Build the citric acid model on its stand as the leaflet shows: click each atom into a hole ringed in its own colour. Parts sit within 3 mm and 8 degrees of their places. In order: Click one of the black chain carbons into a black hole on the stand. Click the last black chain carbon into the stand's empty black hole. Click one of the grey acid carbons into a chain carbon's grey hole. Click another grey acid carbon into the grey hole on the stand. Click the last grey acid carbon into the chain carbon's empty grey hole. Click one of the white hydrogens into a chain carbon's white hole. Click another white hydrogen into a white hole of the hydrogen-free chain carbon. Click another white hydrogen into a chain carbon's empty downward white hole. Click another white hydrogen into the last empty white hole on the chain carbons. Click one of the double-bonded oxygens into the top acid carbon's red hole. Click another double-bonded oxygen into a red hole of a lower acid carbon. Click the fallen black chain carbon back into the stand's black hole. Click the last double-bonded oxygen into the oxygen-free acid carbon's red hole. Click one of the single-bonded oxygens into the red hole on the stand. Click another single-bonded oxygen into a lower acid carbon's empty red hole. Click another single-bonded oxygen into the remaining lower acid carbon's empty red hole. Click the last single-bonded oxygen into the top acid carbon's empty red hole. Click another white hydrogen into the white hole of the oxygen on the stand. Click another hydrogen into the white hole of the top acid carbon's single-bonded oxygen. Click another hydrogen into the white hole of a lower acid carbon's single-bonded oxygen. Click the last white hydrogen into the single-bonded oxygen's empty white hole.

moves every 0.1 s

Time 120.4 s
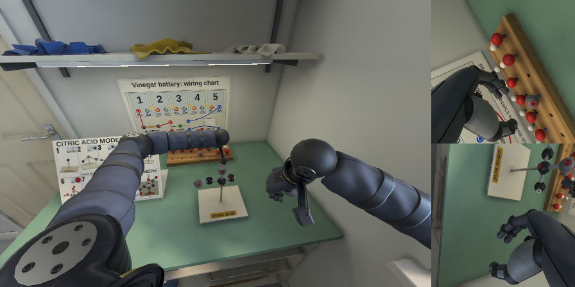C534 R557595317563577512430549551041t515519624i524574626m507574625r490540566l479539560e607564257 L489616413427552544435467431043t515482624i524424625m507424625r490460566l479461560e437566342 E536534

L487525515514491504500
L490519510511494503500
L494512506507497502500
L497505502
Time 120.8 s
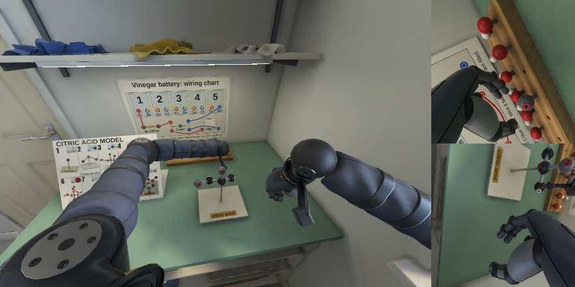C534 R557595317563577511430549551041t515519624i524574626m507574625r490540566l479539560e607564257 L485623417422543544442475422043t515482624i524424625m507424625r490460566l479461560e441571342 E536534

hold
hold
hold
L495508503
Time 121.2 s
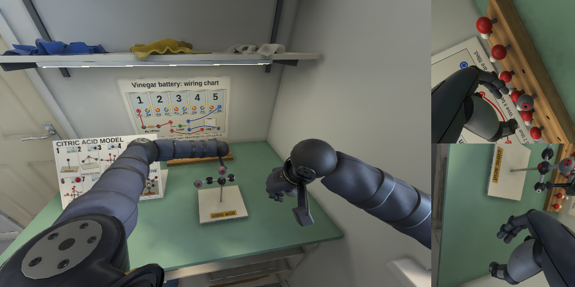C534 R557595317563577511430549551041t515519624i524574626m507574625r490540566l479539560e607564257 L485623417422543545442475422043t515482624i524424625m507424625r490460566l479461560e441571343 E536534

L491516506
L490517506
L491515505
L492512504501500500500
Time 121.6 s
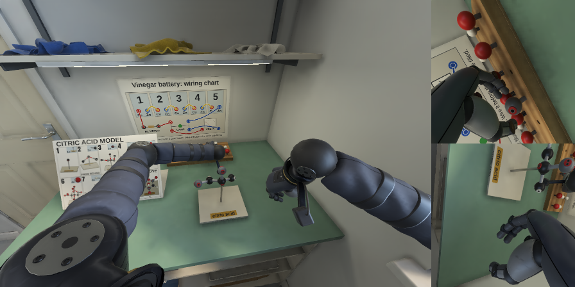C534 R558595317563577511430549551041t515519624i524574626m507574625r490540566l479539560e607564257 L480631420421543545442475422043t515482624i524424625m507424625r490460566l479461560e440574342 E536534

L493510503
L496507502
hold
hold
Lt500496500i500504500m500504500
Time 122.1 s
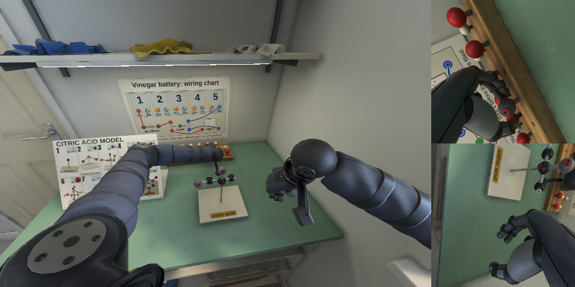C534 R558595317563577511430549551041t515519624i524574626m507574625r490540566l479539560e607564257 L479633421421542545442476422043t515482624i524424625m507424625r490460566l479461560e440575341 E536534

Lt500495500m500505500
Li500504500m500505500
Lt500496500i500504500m500505500
Lt500497500i500504500m500505500
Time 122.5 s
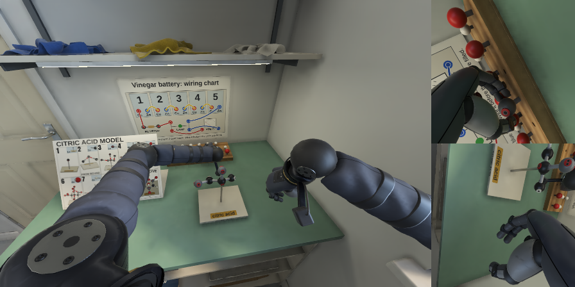C534 R558595317563577511430549551041t515519624i524574626m507574625r490540566l479539560e607564257 L479633421421542545442476422031t515477624i524430625m507431625r490460566l479461560e440575341 E536534

Lt500497500i500504500m500505500
Lt500497500i500504500m500505500
Lt500501500i500504500m499500500
Li500504500
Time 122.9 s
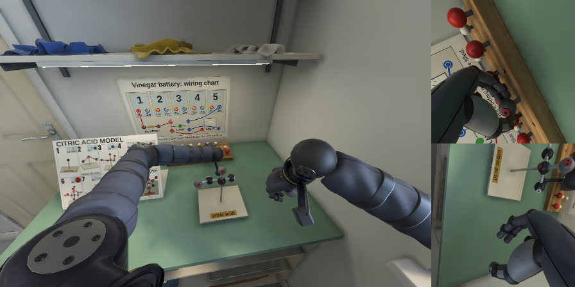C534 R557595317563577511430549551041t515519624i524574626m507574625r490540566l479539560e607564257 L479633421421542545442476422027t515476624i524434625m506433626r490460566l479461560e440575341 E536534

Li500504500
Lt500495499i499501499m500503499
Lt500493499m500504499r500500497l500499498
Lt500494499l501500497
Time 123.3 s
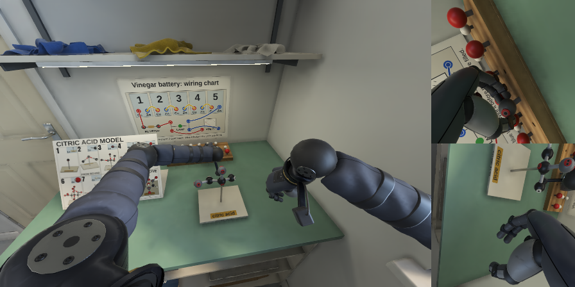C534 R557595317563577511430549551041t515519624i524574626m507574625r490540566l479539560e607564257 L479633421421542545442476422026t515475624i523434625m506434625r490460564l478461558e440575341 E536534

Lr500500497l501500497
Li500502500r500500497l500500498
Lt500495499i500503500m500503499l500499498
Lr500499498l500499498
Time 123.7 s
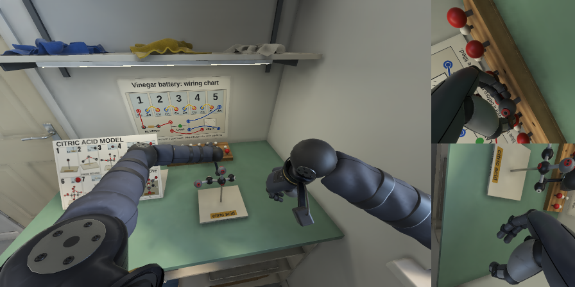C534 R557595317563577511430549551041t515519624i524574626m507574625r490540566l479539560e607564257 L479633421421542545442476422025t515475624i524435625m506434625r490460561l479460555e440575341 E536534

L500498500r500499498
L500492500l500499498
L500485500
L500481499e497488502
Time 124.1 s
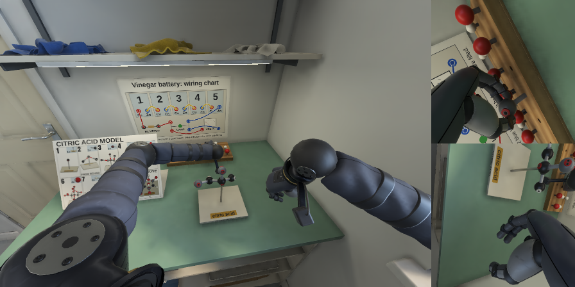C534 R557595317563577511430549551041t515519624i524574626m507574625r490540566l479539560e607564257 L479629421421542545442476422025t515475624i524435625m506434625r490459559l478459553e439574341 E536534

L499482499e496490501
L500489500e497495500
L500497500
hold
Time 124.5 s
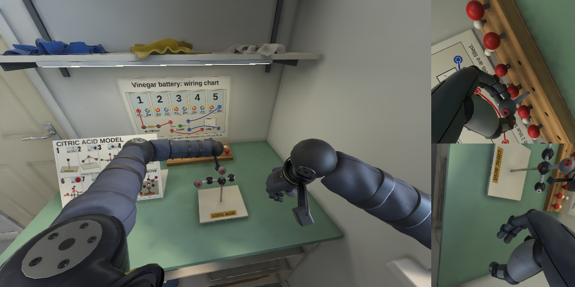C534 R558595317563577511430549551041t515519624i524574626m507574625r490540566l479539560e607564257 L479625421421542545442476422025t515475624i524435625m506434625r490459559l478459553e438571342 E536534

hold
R496504503499503504500t500504500i500495500m500495500 L502494498496502498500
R492510506499507508500t500505500i500494500 L505489495492504495500
R488516510498511512500t500505500i500494500m500495500 L509485490488507493500t500494499m500504499r499499499
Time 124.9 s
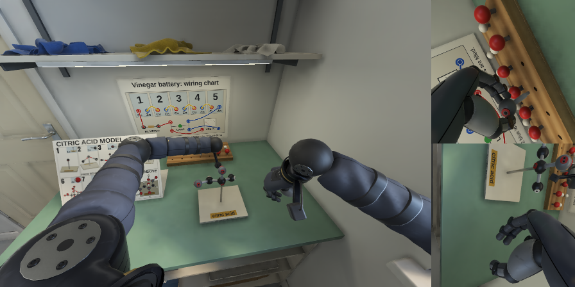C534 R555598319557582506430545556032t515523624i524569626m507570625r490540566l479539560e606566258 L481622419425550544438473427025t515475624i524435625m506434625r490459559l478459553e436569342 E536534

R485520513496514516500t500504500i500495500m500495500 L513484485485510491500t500495499m500503499
R482524516495517519500t500504500 L517482480482513488500t500494499
R480527517495520520500t500501500m500499500 L520482476480515487500t500493499m500504499
R479528517494521520500t501509498i499495498m499496498r500500499l500500499 L522482473480516486500t500492499i499503499r500499499l500500499
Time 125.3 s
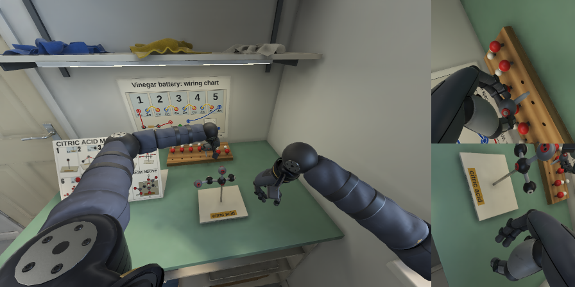C534 R546609325531594487437531571025t515526624i524565626m507566625r490540566l479539560e601576260 L489616410445573541420468449025t515475624i524435625m506435625r490458558l478459553e429564340 E536534

R479528517494521520500t500502500i500499500m500499500r500500501l501500500 L523483472480516485500r500499498
R479529517494521520500t500508498i499496499m500496499r500500499l500500499 L523485471481516484500l500499498
R480529517494521520500t499498501i500502501m500502501r500500501l500500501 L523486470482517484500
R481528516494520519500 L522487470482517484500
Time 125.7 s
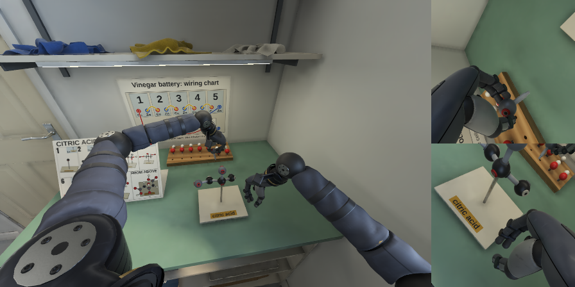C534 R536622332495596472454522586018t515531624i523563625m506564625r490540566l478539560e594588260 L500610397473592529404479479025t515475624i523435625m506435625r490457557l478458551e424562338 E536534

R482527514494519517500 L522488470482517484500e496499498
R484525512494516514500 L521490470483517484500
R487522510495514512500l500500499 L519491471484516483500
R490518507496511509500 L516494473485514485500
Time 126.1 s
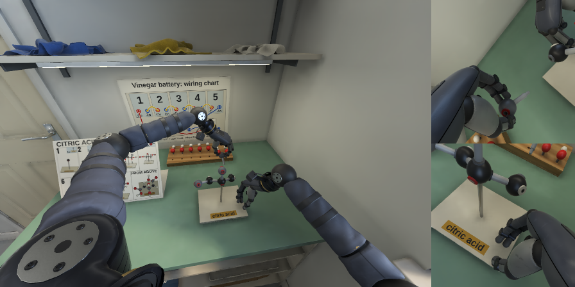C534 R529631336471590468469522592022t515529624i523565626m506566625r490540566l478539560e587597259 L509606385498599512400498504025t515475624i523435625m506435625r490457557l478458551e422564337 E536534

R494515504497508506500 L513496477487512487500
R497513502 L510499481490510489500t501494498i500503499r500500499
R500513500500502501500 L507501484493508491500t501495499
R500512499 L504503485495505495500i500502500r500500501l501501501
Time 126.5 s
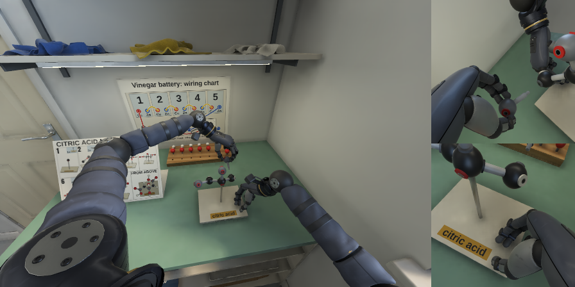C534 R527638337463587469475523594022t515529625i523565626m506566625r490540566l478539559e585601258 L514605375517598495403517519025t515475624i524435625m506435625r490457556l478458551e422567337 E536534

R501512497500500500500 L502504487t500495499m500503499
R501513496 L501503491l501501502
R502515495
R503515495
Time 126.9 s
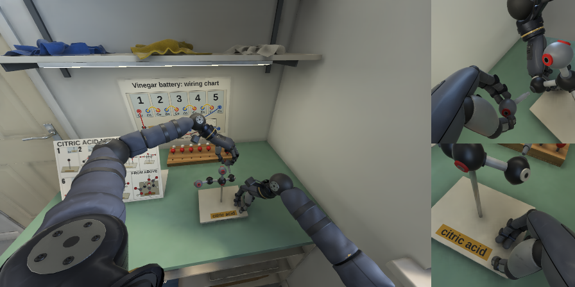C534 R527640338463588470475521594020t515529625i523565626m507561621r490540566l478539559e585603258 L515606372517598494404518519025t515475624i524435625m506435625r490457558l479459553e421568336 E536534

Rm500506505
Rm500507506
Rm499508507
Rm499510507
Rm499511507
Rm499512508 L502500502
Rm499513508 L503500503
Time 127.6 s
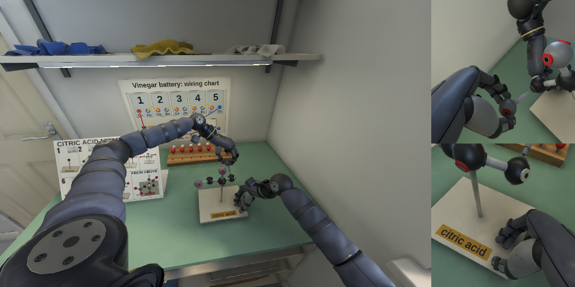C534 R527639338463588471474520595020t515529625i523565626m506561622r490540566l478539559e585603257 L515606372517598494404518519025t515475624i524435625m506435625r490457558l479459553e422568337 E536534

Rm499514508
Rm499515508
Rm499516508
Rm499517508
Rm499518508 L501501500499501500500
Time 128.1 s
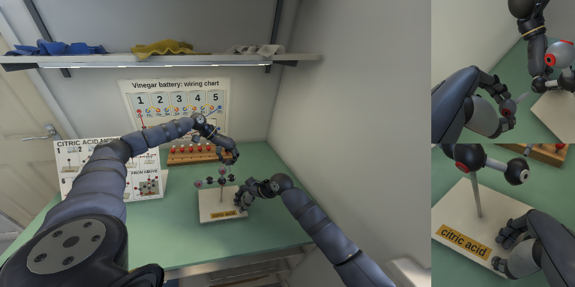C534 R527639338463588471474520595020t515529625i523565626m506561624r490540566l478539559e585603258 L515606373517598494404518519025t515475624i524435625m506435625r490457558l479459553e422568337 E536534

Rm499519508 L501503498
Rm499520508 L501504497499501500500
L501503497499501500500
Rm499521507 L502502498
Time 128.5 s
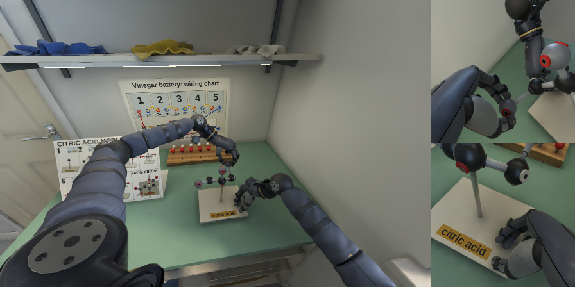C534 R527639338463588471475520595020t515529625i523565626m506562624r490540566l478539559e586603258 L515607371517598492404518521025t515475624i524435625m506435625r490457558l479459553e422568337 E536534

Rm499522507 L502503498
L501503497
Rm499523507 L501503497
hold
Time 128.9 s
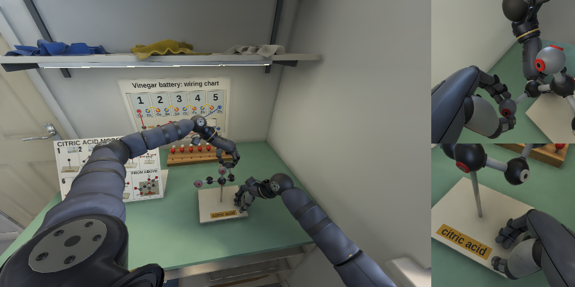C534 R527639338463588471475520595020t515529625i523565626m506562624r490540566l478539559e586603258 L516608369517598492404519521025t515475624i524435625m506435625r490457558l479459553e421569337 E536534

Rm499523507
Rm499524507
hold
Rm499525507
hold
Rm499525507
Rm499526507 L500502503
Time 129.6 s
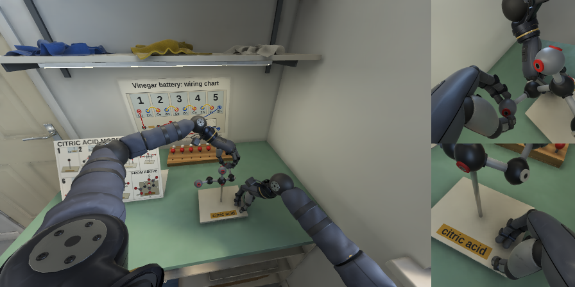C534 R527639338463588471475520595021t515529625i523565626m506563624r490540566l478539559e586603258 L516608369517598492404518521025t515475624i524435625m506435625r490457558l479459553e421569337 E536534

hold
hold
Rm499526507
Rm499527507
L501502502t499492498i500503499m500504498r500501501
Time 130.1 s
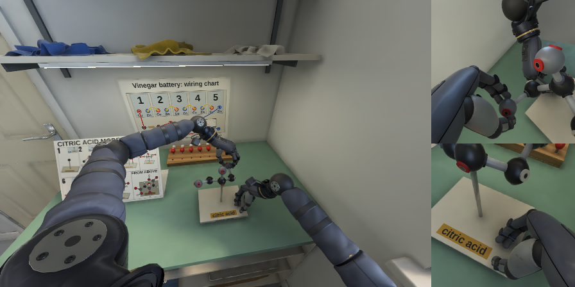C534 R527639338463588471475520595021t515529625i523565626m506563624r490540566l478539559e586603258 L516608369517598492404518521025t515475624i524435625m506435625r490457558l479459553e421569337 E536534

L502503500499500502500t500485497i499506498m500508497
L502504498498500503500t501478494i499510497m500511495r500500499
Rm499528506 L502504498l500499499
Lt503475492i499510497m500513495r500499498
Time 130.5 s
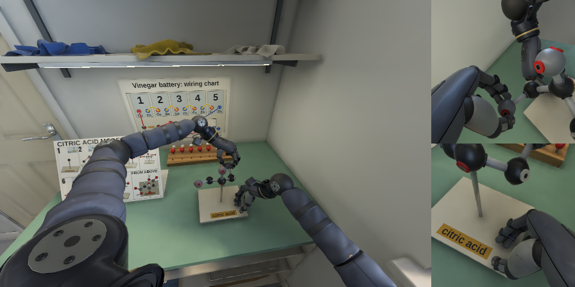C534 R527639338463588471475521594021t515529625i523565626m506563624r490540566l478539559e586603258 L516608369515598491403516520023t514474624i524437625m506436624r490458557l478459552e422568337 E536534

Lt504472490i498511496m500514494l500499498
Rm499529507 Lt504469488i498512496m499515493
hold
L501502501499500501500r500500499
L501501504m501515494
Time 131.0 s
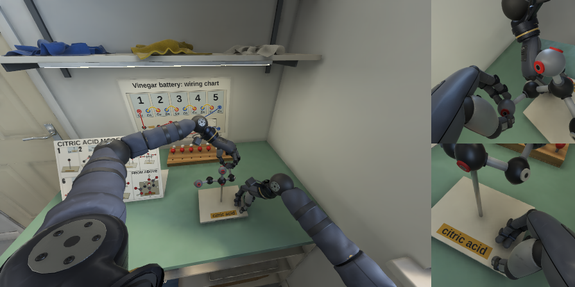C534 R527639338463588471475521595021t515529625i523565626m506564623r490540566l478539559e586603258 L516608369514599491403516520022t514473624i524437625m505436624r490457556l478458551e422568337 E536534

L501501504499500501500
L501501503t504473491i498511496m500514494
Rm499527507 L501502501500500501500t503480494i498509497m499512495
L502503498500500501500
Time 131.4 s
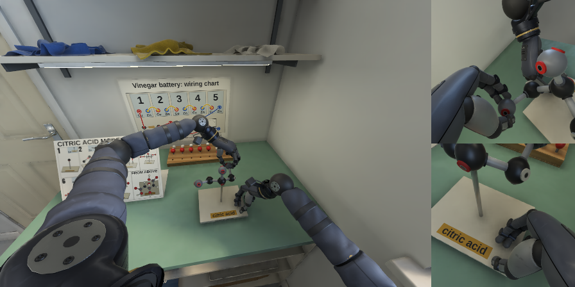C534 R527639338463588471475521595021t515529625i523565626m506564623r490540566l478539559e586603258 L516608369513599491403515520022t514474624i524436625m505436625r490457556l478458551e422568337 E536534

L503504497t503478493
L503505495499500502500t504474491i499510497m501513495
Lt505470489i498511496m501514494
L502505496t506469488i498512496
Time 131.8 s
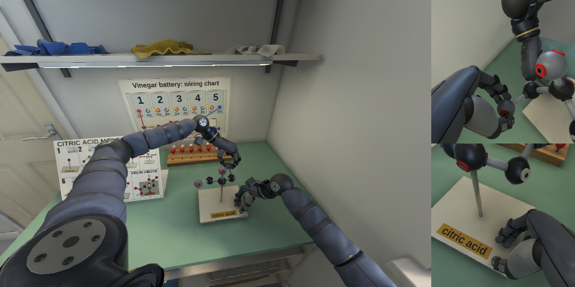C534 R527639338463588471475521594021t515529625i523565626m506563623r490540566l478539559e586603257 L516608368512599491403513519022t513474624i523438624m505436624r490457556l478458551e422568337 E536534

Li498511496
hold
Rm500527508 L502505496
R503515498 L502505495
R504515499 L502506493
hold
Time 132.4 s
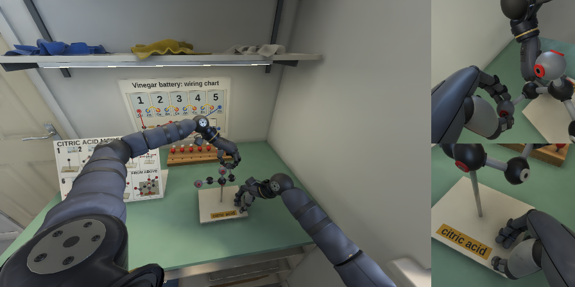C534 R527639338463588470474521594020t515529625i523565626m506562623r490540566l478539559e586603257 L516608367512599491403514519022t512474624i523438624m506436624r490457556l478458551e422568337 E536534

hold
Rm499529508 Lt510468488i499509497m500516493
hold
Lt511465487i499510497m499517493
R504517497 L503506494t511464485m499518492
R505519497e501503498 L503506493t511463485
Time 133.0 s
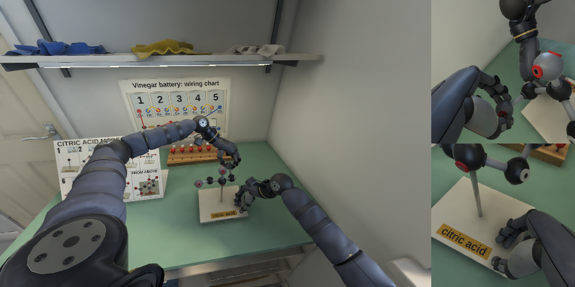C534 R527639338463588470474521594020t515529625i523565626m506562623r490540566l478539559e586603258 L516608367512599491403513519021t511474624i524441623m504435624r490457556l478458551e422568337 E536534

Rm499530508 L504506493e499497500
R505519497 L504506494t507464485i498510496m501517493
Rm498531508
hold
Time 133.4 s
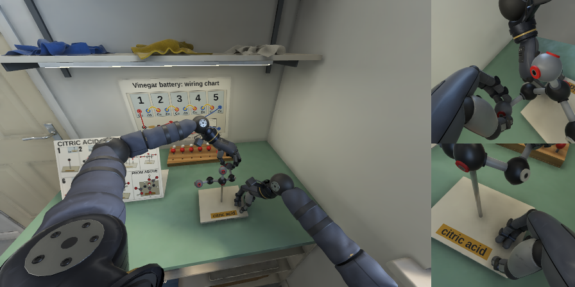C534 R527639338463588471474520594020t515529625i523565626m506562623r490540566l478539559e587602258 L516608367512599492403513519020t510474623i523443623m505435625r490457556l478458551e422567337 E536534

hold
R504518497m498531507 L503504498
R504517496m498532507 L502503501499501500500
R503516496 L501501503499501499500t510465486i498507497m500518492
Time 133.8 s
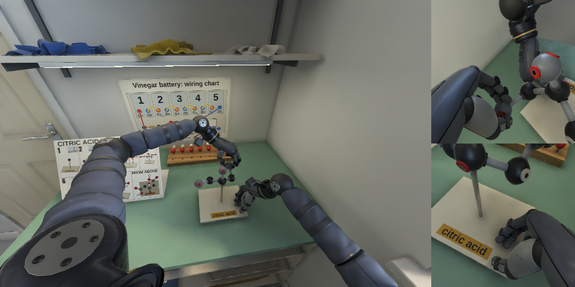C534 R527639338463588471474520594020t515529625i523565626m506562623r490540566l478539559e587602258 L516608367512599491403513519019t510474623i523443623m505435625r490457556l478458551e422567337 E536534

L500500505499501498500
R503516498
Rm499529507
Rm499528507 Lt508467487i498510496m501519491
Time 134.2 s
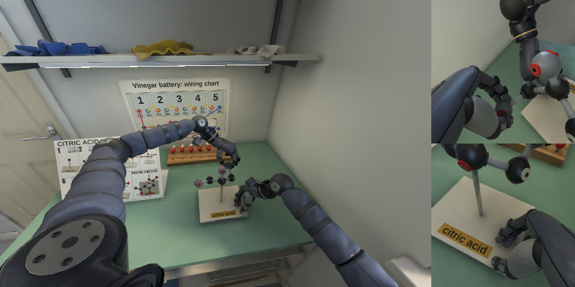C534 R527639338463588471474521594022t515529625i523565626m506565623r490540566l478539559e587602258 L515608368513599491403515520020t512473623i523441623m504434625r490457556l478458551e422567337 E536534

hold
Rm499527507
L502501503500501498500
L501502503501503496500t505474491i499507497m500515493
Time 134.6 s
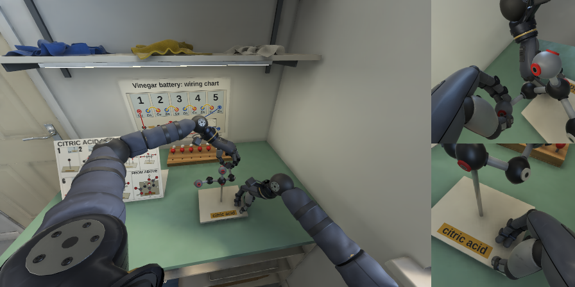C534 R527639338463588471474521594022t515529625i523565626m506565623r490540566l478539559e586602258 L516608368514599491404516521020t512473623i523442623m505434625r490457556l478458551e422568337 E536534

Rm499526508 L501503503501502496500t502491498i500502499m500505498
Lt500501500i500499500m500499500
Lt500502500i500498500m500498500
Rm500525508 Lt501503500i499497500m500497500
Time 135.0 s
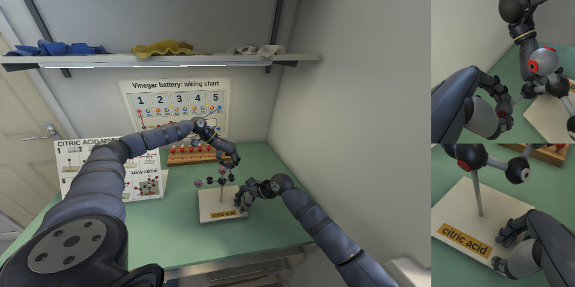C534 R527639338463588471474521594021t515529625i523565626m506564623r490540566l478539559e586602258 L516608368518598491405519523024t511475624i523440623m505432626r490457556l478458551e421568337 E536534

Rm500525507 Lt501503500i500496501m500496500
Lt502507500i500490501m501494499r500500503l500502504
R502516498 Lt502505501i501490502m501496500r500501504l500501503
Lt502503501i500492501r500502507l501502506
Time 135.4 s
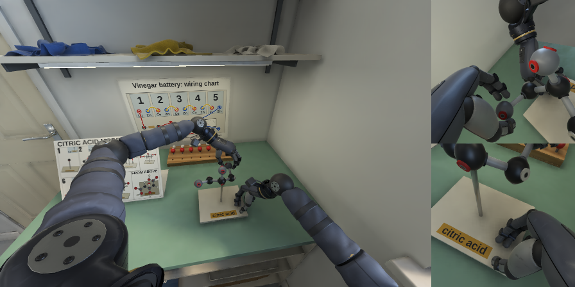C534 R527639338463588471474521594021t515529625i523565626m506564623r490540566l478539559e586602258 L516608368518598491405519523037t513481624i523431625m506426625r490458558l478460553e421568337 E536534

Lt502500500i500496500r500501504l500501503
Lt501499500i500498500r500499503l500500503
Rm499524508 Li500498500r500500502l500500502
hold
Lr500500502
